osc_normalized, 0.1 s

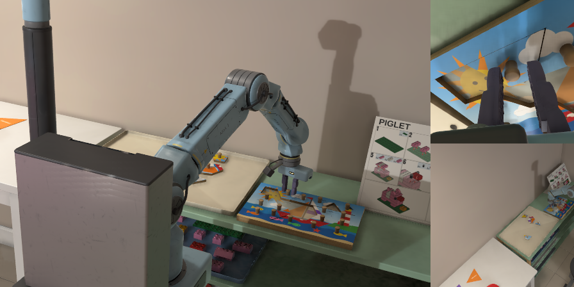R 675 -165 41, 1 -2 -100, -27 -96 1, 23. Base. Camera -910 -489 859, 87 31 -39, 37 -93 7

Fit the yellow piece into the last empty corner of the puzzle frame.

[0.003, 0.010, 0.042, 0.013, 0.010, -0.028, 0.36, 0.000, 0.000, 0.000]
